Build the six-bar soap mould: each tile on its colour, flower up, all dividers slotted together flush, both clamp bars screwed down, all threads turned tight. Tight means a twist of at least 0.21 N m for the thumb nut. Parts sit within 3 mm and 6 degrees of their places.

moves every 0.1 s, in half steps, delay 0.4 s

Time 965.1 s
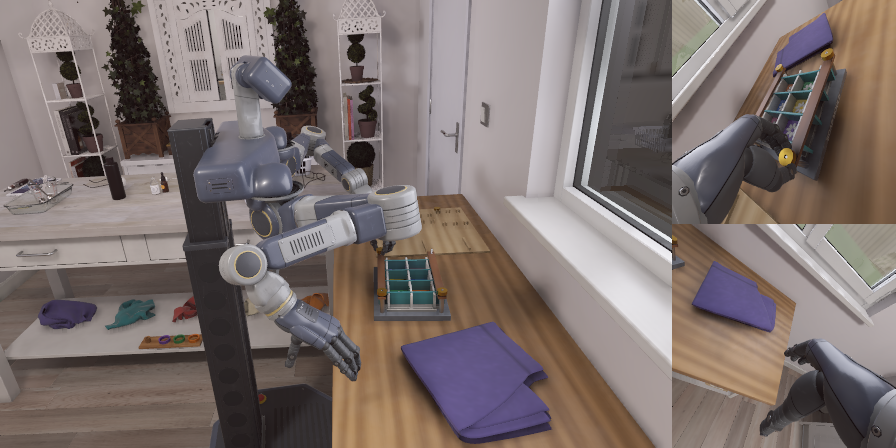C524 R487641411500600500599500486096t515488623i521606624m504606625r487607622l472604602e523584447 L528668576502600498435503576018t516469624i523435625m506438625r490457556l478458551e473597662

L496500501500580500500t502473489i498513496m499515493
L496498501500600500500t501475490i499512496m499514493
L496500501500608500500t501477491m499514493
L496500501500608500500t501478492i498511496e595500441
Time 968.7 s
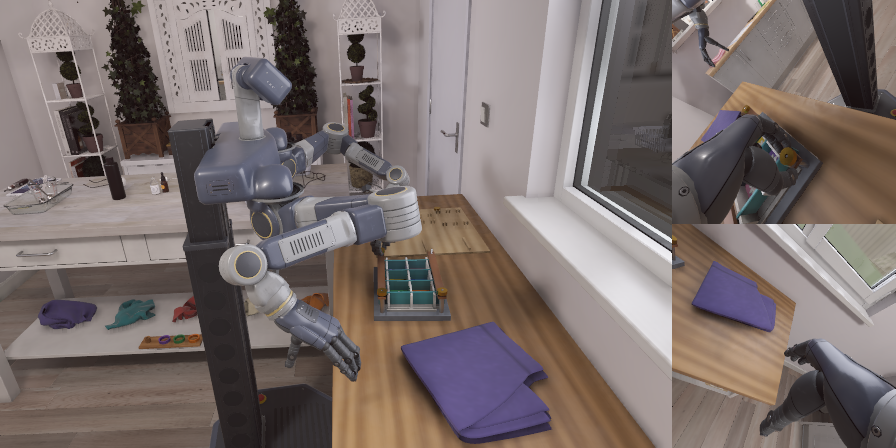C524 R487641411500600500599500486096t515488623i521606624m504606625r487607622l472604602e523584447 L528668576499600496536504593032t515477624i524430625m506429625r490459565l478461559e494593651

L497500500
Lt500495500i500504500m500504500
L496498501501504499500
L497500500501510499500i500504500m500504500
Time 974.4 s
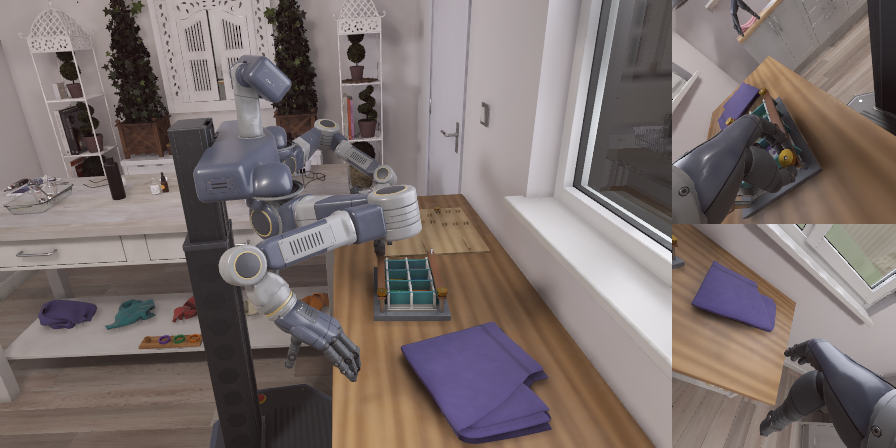C524 R487641410500600500599500486096t515488623i521606624m504606625r487607622l472604602e523584446 L528668576499600496516504599023t515473624i523434625m506435625r490460566l478460559e487591656

L497498497500604500500t502468486i498515495m499517492l501500497e570500420
L497498497501604499500i498515495m499517492r500500497
L497498497501604499500r500500497l501499498e554488416
L496498498501604501500t501470487m500516493l501499498
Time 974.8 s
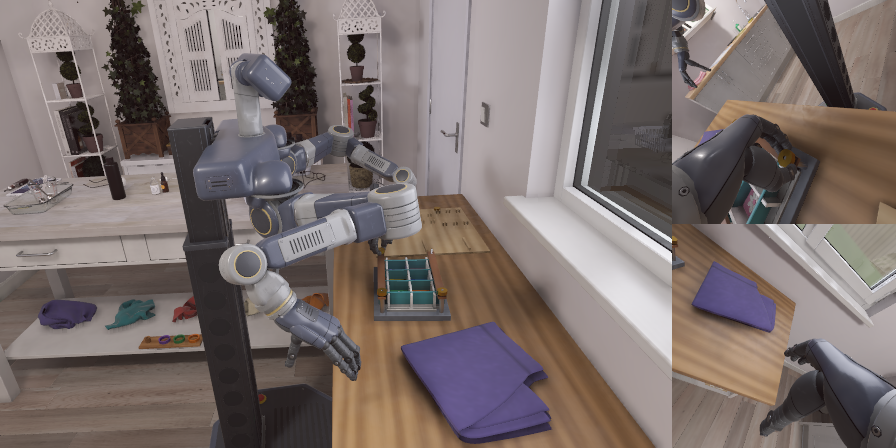C524 R487641411500600500599500486096t515488623i521606624m504606625r487607622l472604602e523584446 L528668576496600497577505563019t517470624i524436625m506435625r490460564l478460558e504596641

L496498498501606501500t500471488i498513496m500515494r500500497l500500498e531486434
L496498498500606500500t500473489i498511496m500514494l500500498
L494498500500598500500t499475491i498510497m500513495r500499497l500500498e516476453
L494498500500560500500t499477492i499509497m500512495l500499498
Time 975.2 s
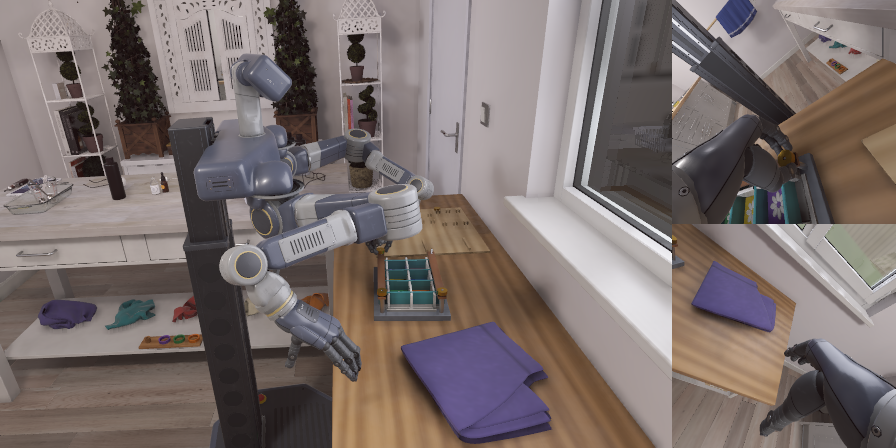C524 R487641411500600500599500486096t515488623i521606624m504606625r487607622l472604602e523584446 L528668576496600500600504499017t517469624i524438625m505436625r490460561l479460556e514595629

Lt498479493m500511496l500499498
L493498501500504500500t498481494i499508498m500510496r499499499
Lt498482494i499507498l500499499
L499500501i499506498m500509496r499499499
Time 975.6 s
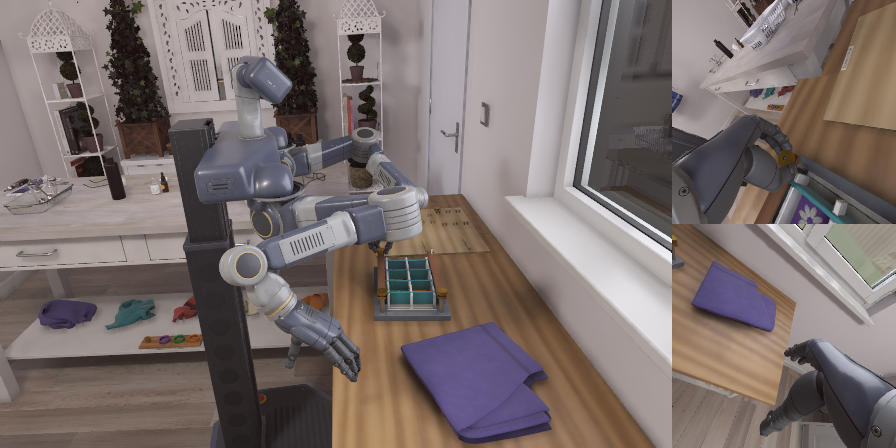C524 R487641410500600500599500486096t515488623i521606624m504606625r487607622l472604602e523584446 L528668576496600504567505426018t517470624i523437625m505436625r490460558l479460553e519591615

Lt497482494r500498499
hold
L496498501
L499500501
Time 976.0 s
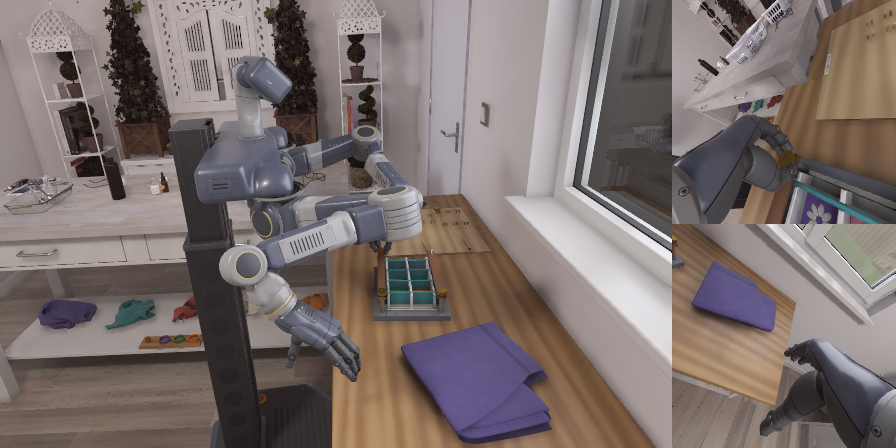C524 R487641411500600500599500486096t515488623i521606624m504606625r487607622l472604602e523584446 L528668576496600504563505423019t517471624i524438625m506437625r490459557l478459551e519591615

hold
hold
hold
L496498501500498500500t500483495
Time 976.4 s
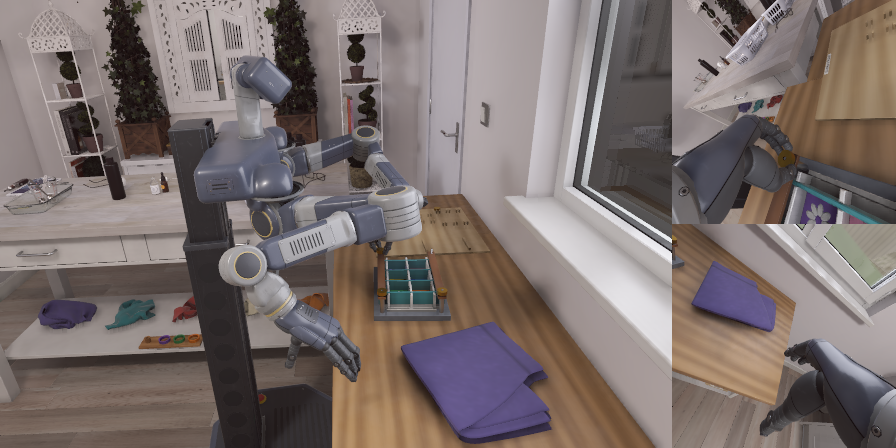C524 R487641410500600500599500486096t515488623i521606624m504606625r487607622l472604602e523584446 L528668576496600504563505423019t515470624i524438625m506436625r490457556l478458551e519591615

L493498501499488499500t500492498i499503499m500505498
L490498501500472497500t500500499i500499500m500499500
L490498501499442499500t500501500i500498500m500498500e492508524
L493498501499412499500t500502500i500497500m500497500e485514540
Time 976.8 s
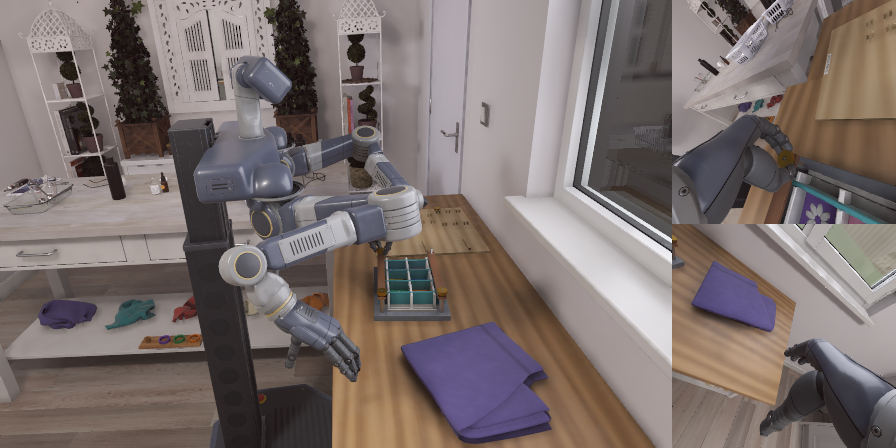C524 R487641410500600500599500486096t515488623i521606624m504606625r487607622l472604602e523584446 L528668576496600504564505423018t515470624i524438625m506436625r490457556l478458551e519591615

L497498503499400499500t500502500i500496500m500496500
L498500504497398500500t501503500i500495500m500495500r500502502l500501502e472518561
L498500504497398500500t501503500m500497500r500503504
L498500504500398500500r500502506l501502505e453510573
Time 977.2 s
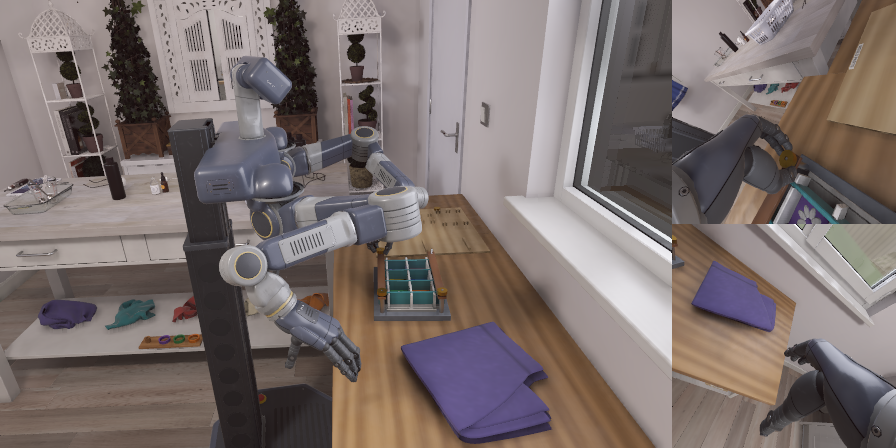C524 R487641410500600500599500486096t515488623i521606624m504606625r487607622l472604602e523584446 L527668575497600502585504448023t514474624i524436625m506434625r490457556l478458551e518592618

L497500503500398500500t500501500l500501503e443504577
L497498503499398499500r500500503e433498575
L499498501499400499500t500499500r500500502l501502503
L497500503497400500500r500500502l501501503e420490567
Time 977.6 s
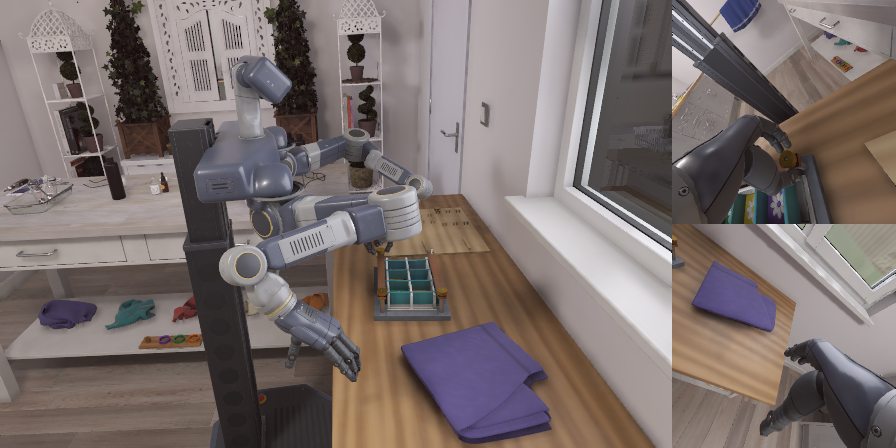C524 R487641411500600500599500486096t515488623i521606624m504606625r487607622l472604602e523584446 L527668576496600499595504532032t515477624i524431625m506430625r490460560l478459554e509596636

L497498503499398499500r500500502l501501503
L496500501499406499500r500500502e429466541
L497500500497442500500r500500502l500500501
hold
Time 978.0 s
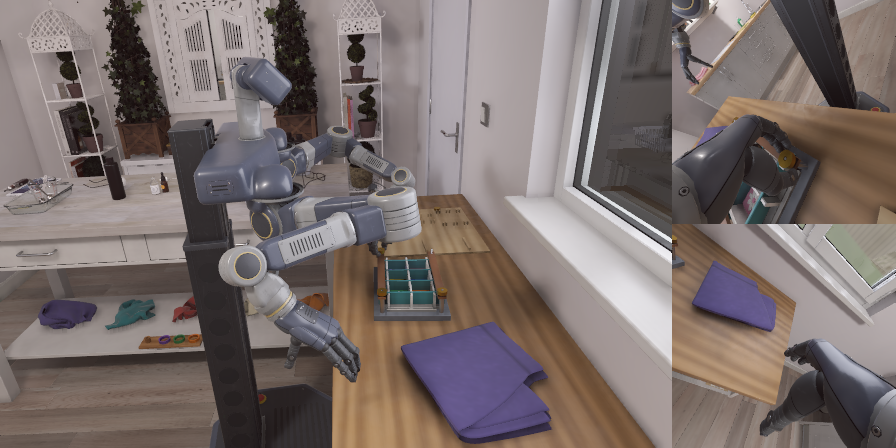C524 R487641411500600500599500486096t515488623i521606624m504606625r487607622l472604602e523585446 L528668575498600497553504585032t515477624i524430625m506430625r490460563l479461557e497596648

L500500500500498500500
hold
hold
L497498500500504500500t500496501i500503501m500505500
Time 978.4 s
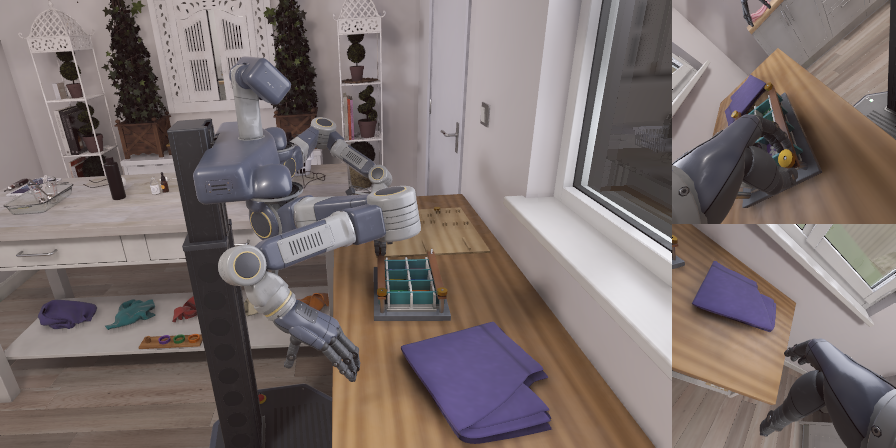C524 R487641411500600500599500486096t515488623i521606624m504606625r487607622l472604602e523584447 L527668576500600495501505600031t515476624i524430625m506430625r490460566l479461559e483590657

L497500500500510500500t500496501
L499500501500520500500t500495500i500504500m500505500
L500500500501534499500i500504500e525514488
L500500500501552499500t501489497i499506498m500505498r500500499
